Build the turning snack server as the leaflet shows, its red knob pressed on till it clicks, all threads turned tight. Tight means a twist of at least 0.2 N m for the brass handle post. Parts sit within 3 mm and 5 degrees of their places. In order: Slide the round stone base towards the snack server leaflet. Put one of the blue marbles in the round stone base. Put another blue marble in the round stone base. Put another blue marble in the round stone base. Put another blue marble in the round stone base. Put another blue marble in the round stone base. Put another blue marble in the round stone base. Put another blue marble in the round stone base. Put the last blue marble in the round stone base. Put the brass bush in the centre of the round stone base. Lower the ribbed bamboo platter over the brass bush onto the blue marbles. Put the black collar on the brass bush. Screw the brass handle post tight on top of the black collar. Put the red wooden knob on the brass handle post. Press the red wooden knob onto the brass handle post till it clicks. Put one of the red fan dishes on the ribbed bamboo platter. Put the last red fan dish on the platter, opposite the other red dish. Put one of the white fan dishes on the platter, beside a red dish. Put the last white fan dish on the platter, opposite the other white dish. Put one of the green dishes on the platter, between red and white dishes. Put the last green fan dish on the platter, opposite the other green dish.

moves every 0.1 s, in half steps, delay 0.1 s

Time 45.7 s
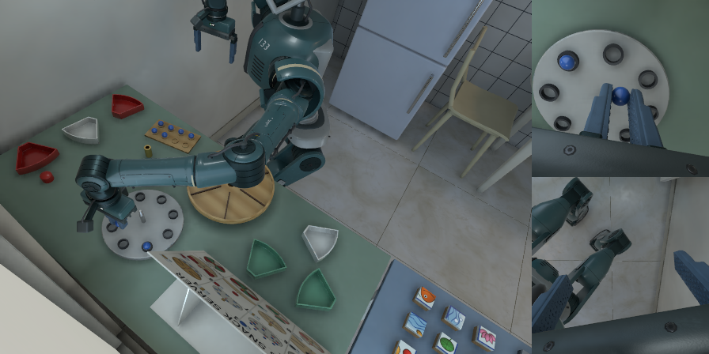C553 R480657489500600499407500536110e475587563 L434699342501600501409500541019e507631356

L500554482
L499530498
L498510501498500501500
hold
hold
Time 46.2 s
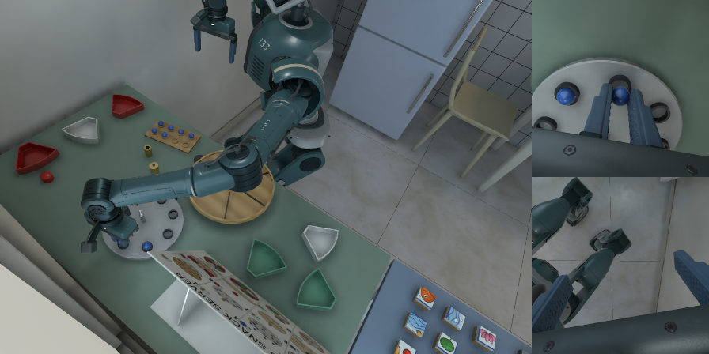C553 R480657489500600499407500536110e475587563 L434704341500600500409500542019e506634356

L501514502
L503526500500500500512
L503522500
L500508500
hold
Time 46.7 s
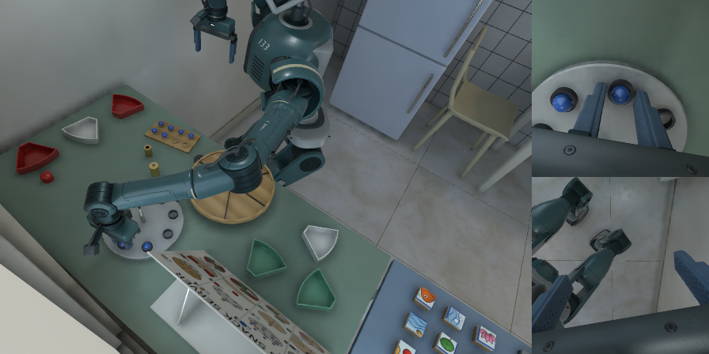C553 R480657489500600499407500536110e475587563 L435708341500600500409500542031e506635356

L498496501
L500474503
L501448510
L503426537
L506420569
L507434600e516470497
